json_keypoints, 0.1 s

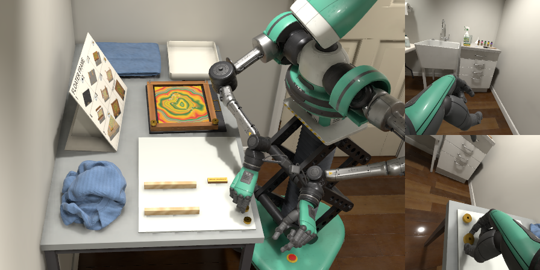R 435 203 23, 0 0 -100, 79 61 0, 10, tips 15 28 124, 15 62 125, 6 44 69, -10 40 61, -21 40 55. L 488 456 153, 75 -1 -66, -18 -97 -19, 23, tips 15 -21 124, 15 -74 126, 6 -43 74, -10 -40 66, -21 -39 60. Base. Camera 1194 1163 1300, -40 -67 -63, -88 46 7
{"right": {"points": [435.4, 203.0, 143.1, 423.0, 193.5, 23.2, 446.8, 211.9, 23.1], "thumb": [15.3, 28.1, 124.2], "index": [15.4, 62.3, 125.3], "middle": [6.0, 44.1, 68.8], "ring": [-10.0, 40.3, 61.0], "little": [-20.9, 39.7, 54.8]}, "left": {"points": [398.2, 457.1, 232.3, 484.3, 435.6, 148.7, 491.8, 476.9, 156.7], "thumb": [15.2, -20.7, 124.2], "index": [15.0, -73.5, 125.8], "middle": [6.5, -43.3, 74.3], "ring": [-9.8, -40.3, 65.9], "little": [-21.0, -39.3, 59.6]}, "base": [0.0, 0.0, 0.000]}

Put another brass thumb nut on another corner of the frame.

{"right": {"points": [435.4, 203.1, 143.3, 427.0, 196.7, 23.3, 442.8, 208.9, 23.3], "thumb": [16.2, 39.7, 121.2], "index": [17.0, 51.4, 122.1], "middle": [6.0, 44.2, 65.4], "ring": [-10.0, 41.3, 57.5], "little": [-20.9, 39.7, 52.4]}, "left": {"points": [398.2, 457.0, 232.1, 484.3, 435.4, 148.5, 491.8, 476.9, 156.5], "thumb": [15.0, -20.5, 124.2], "middle": [6.4, -43.7, 73.7], "little": [-21.4, -39.3, 58.8]}, "base": [0.0, 0.1, 0.000]}
